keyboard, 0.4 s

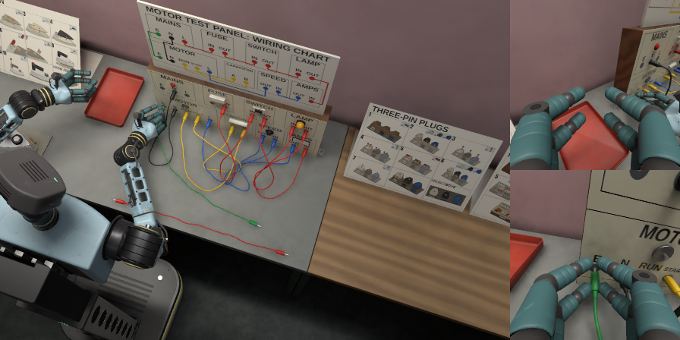R -303 1616 900, 36 29 89, 93 -21 -31, 3, tips 18 -10 131, 19 9 131, -19 11 132, -19 -11 132. L -506 1472 929, 77 30 57, 60 1 -80, 23, tips 19 19 131, 19 -19 131, -19 -20 131, -19 20 131. Base. Camera 1682, 2 92 39, 100 -2 0

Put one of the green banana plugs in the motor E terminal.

R> d2 r1 w6 x1 middle 0 -1 -1 ring 0 2 -1
